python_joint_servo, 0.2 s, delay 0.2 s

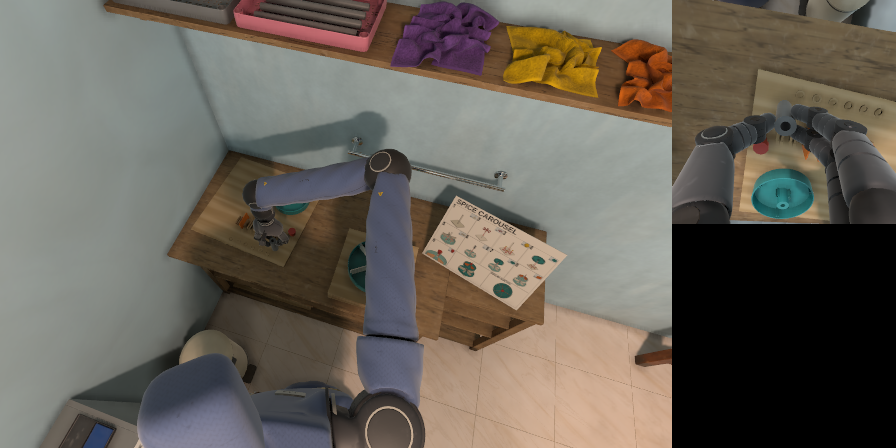R joints 98 14 -118 97 -61 3 103, 743 35 108, 2 2 -100, 35 94 3, 17, tips 0 -21 176, 15 18 178, -15 19 178. Torso joints 735. Base. Camera 108 -148 1371, 48 -5 -88, -11 -99 0
arm.servo_j([1.711, 0.244, -2.067, 1.693, -1.073, 0.061, 1.789])
arm.gripper.move(0.017)
arm.move_thumb(0.000, -0.021, 0.176)
arm.move_index(0.015, 0.018, 0.178)
arm.move_middle(-0.015, 0.019, 0.178)
torso.move(0.735)
base.move(0.000, 0.000, 0.000)

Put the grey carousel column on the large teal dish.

arm.servo_j([1.817, 0.381, -2.085, 1.858, -1.086, 0.085, 1.609])
arm.gripper.move(0.002)
arm.move_thumb(0.000, -0.011, 0.173)
arm.move_index(0.015, 0.008, 0.175)
arm.move_middle(-0.015, 0.011, 0.175)
torso.move(0.738)
